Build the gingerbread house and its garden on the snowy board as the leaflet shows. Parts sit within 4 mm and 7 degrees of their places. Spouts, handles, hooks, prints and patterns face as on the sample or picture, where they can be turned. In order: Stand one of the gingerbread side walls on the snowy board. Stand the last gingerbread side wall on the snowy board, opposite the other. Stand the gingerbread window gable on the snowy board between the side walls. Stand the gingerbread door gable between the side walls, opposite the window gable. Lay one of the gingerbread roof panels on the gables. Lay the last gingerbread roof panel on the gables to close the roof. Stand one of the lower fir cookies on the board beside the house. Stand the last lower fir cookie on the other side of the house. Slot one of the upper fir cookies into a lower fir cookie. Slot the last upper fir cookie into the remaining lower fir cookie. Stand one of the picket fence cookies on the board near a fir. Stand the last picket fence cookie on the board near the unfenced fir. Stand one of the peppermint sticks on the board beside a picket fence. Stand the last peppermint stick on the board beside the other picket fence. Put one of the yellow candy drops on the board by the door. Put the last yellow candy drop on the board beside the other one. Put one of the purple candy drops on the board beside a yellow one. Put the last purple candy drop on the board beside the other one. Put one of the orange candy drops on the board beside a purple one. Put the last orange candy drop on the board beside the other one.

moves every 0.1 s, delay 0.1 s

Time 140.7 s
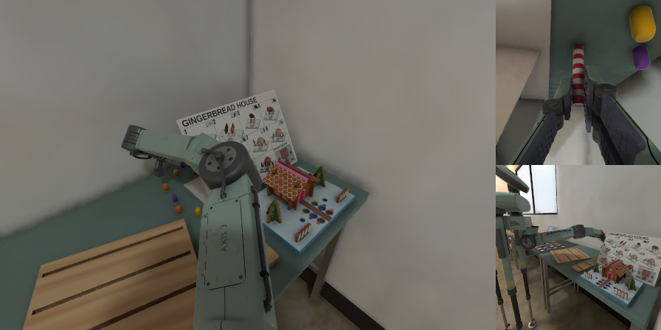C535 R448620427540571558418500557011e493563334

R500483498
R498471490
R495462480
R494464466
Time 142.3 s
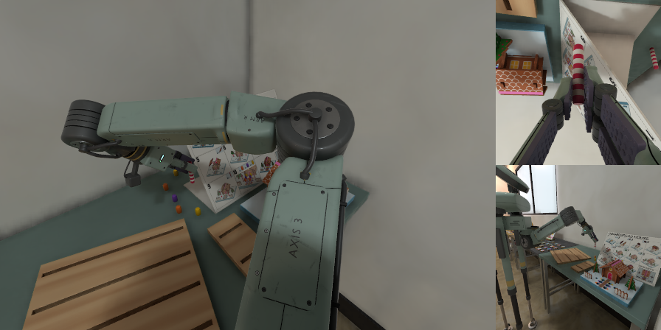C535 R465584371547571552426499567011e524536319

R555492490499508500500e539497476
R557494493499508499500e539499475
R557497495499508499500
R557501496500508500500
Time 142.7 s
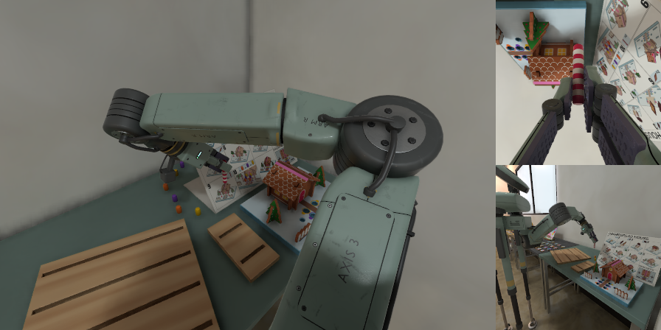C535 R488580366552572546434500575011e542534308

R556504497500508500500
R556508498500508499500
R555513498500507499500
R551519499500506499500e527515477
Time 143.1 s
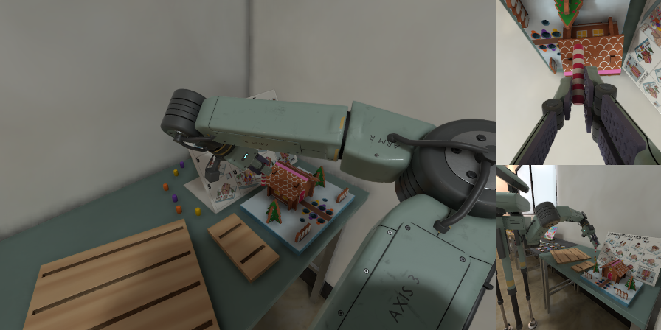C535 R513582365557572540443500582011e557537296

R549526499500506499500
R541535500501506499500
R534542500501505500500
R520543500500503500500
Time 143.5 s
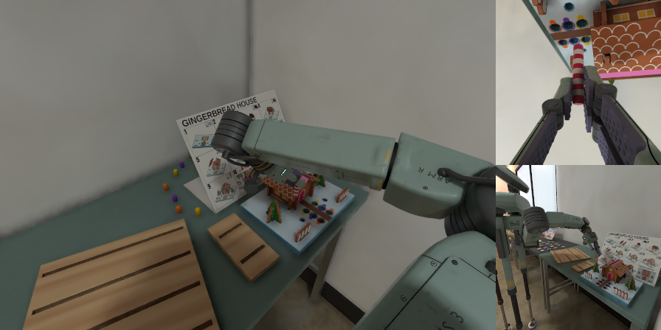C535 R534593364562571534451500587011e567543287

R511541500
R504530500
R501518500
R499508500
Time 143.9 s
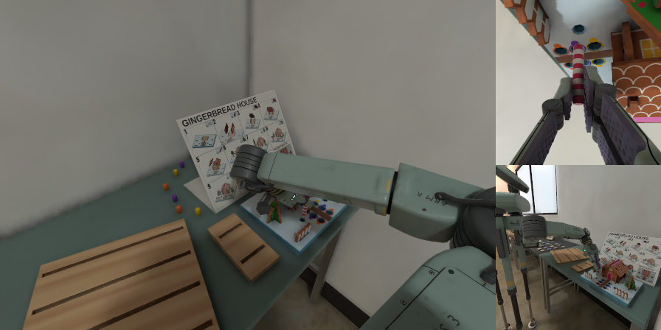C535 R540610364563571533453501588011e570550287

hold
hold
hold
R500503500e502505501
R500506500
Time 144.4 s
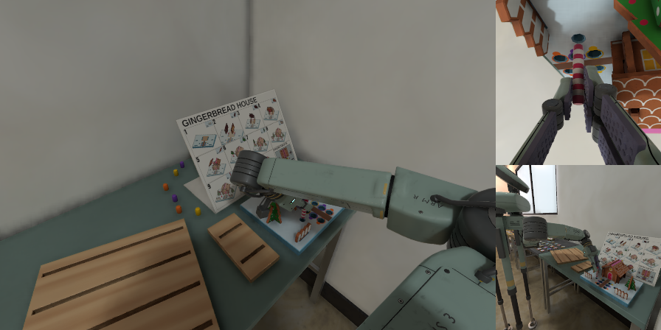C535 R540612364563571533453500588011e570551288

R500508500
R500507500
R500507500
R500507500
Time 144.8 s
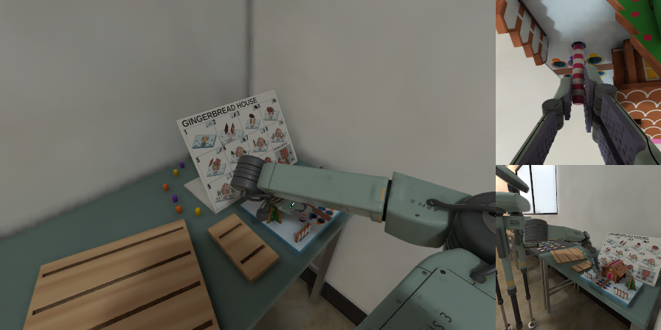C535 R540615364563571533453500588011e571553288

R500506500
R500505500
hold
hold
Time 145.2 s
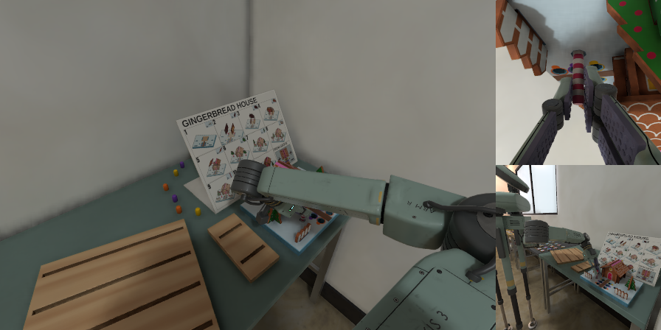C535 R540618364563571533453500588011e571555289

R500501500500500500518
hold
hold
hold
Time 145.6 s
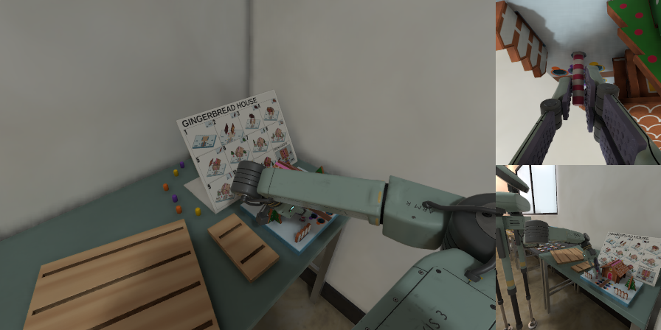C535 R540618364563571533453500588017e571555289

hold
hold
R500498500
R500492500
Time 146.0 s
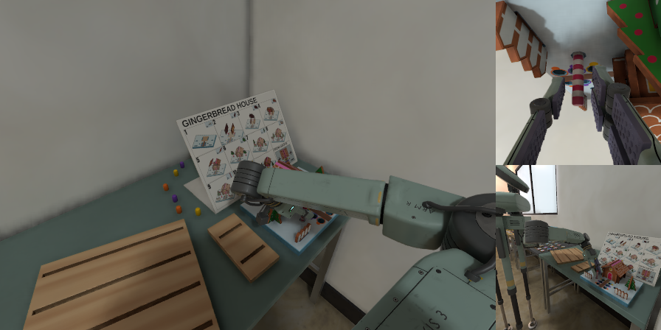C535 R540618364563571533453500588029e571555289

R500483500
R498470500
R493460501
R477464502e487486510
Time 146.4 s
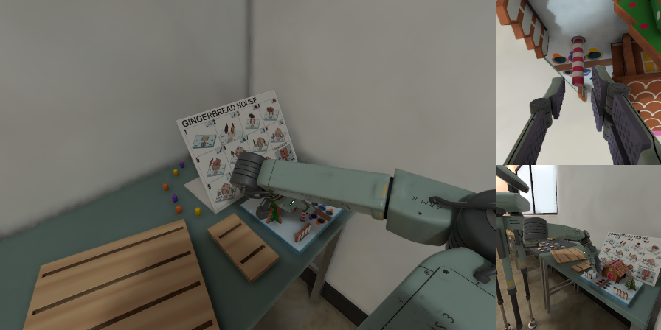C535 R540610364563571533453500588029e570551287

R461474504
R452485505
R446490505501499500500
R446495504501498499500
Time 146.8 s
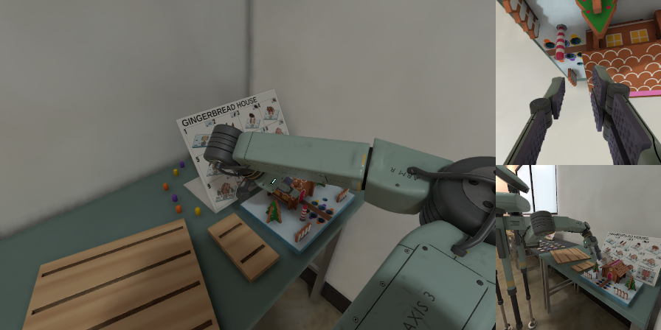C535 R525598366562571533453500588029e562545296

R446497504501497499500
R446499505501496499500e464500532
R445500505501495499500e462503531
R445501505501494499500e459503529
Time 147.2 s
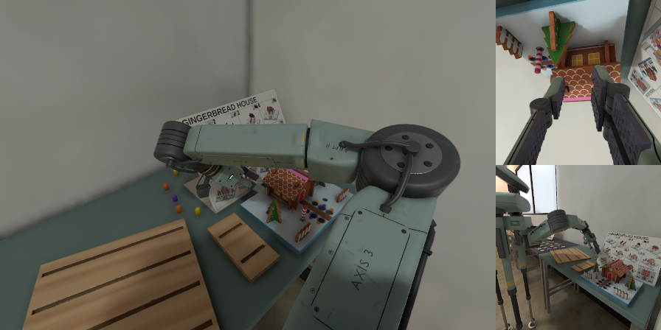C535 R502596368562569537449499586029e547543310

R444502505502494499500
R446502505502494499500
R446502505502494499500
R447502504502494498500
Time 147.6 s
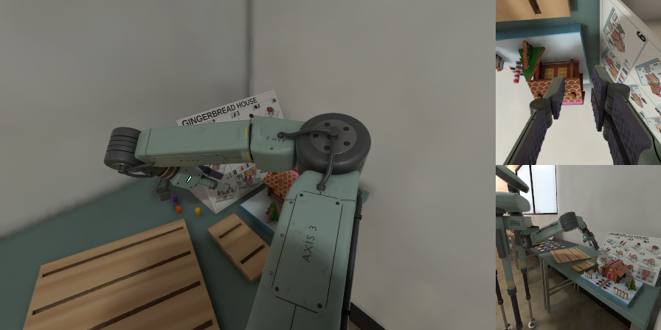C535 R478597370560567543442499582029e528544322

R445502504502493498500
R446502505502493499500
R449502508502494499500
R461500518502494498500
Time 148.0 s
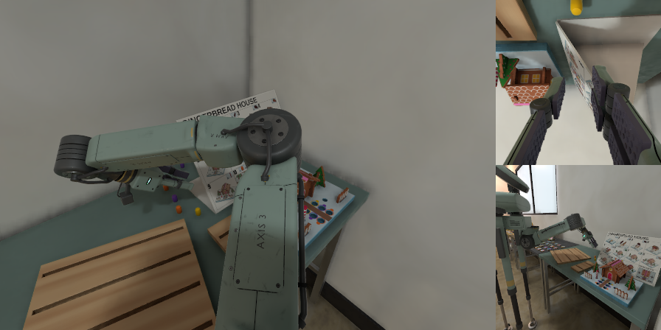C535 R454598372558564550435499576029e507545328

R476499530502494498500
R492500543502494499500
R505500552502494499500e502507503
R511501556503493498500
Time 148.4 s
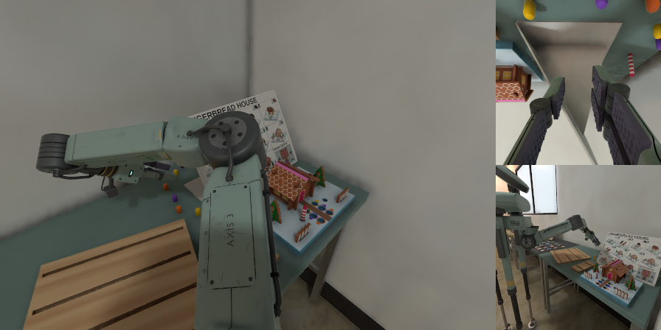C535 R442598384556561556429499571029e495547330

R513502556503493498500
R513501555502494498500
R512502555502494498500
R512504555503494498500
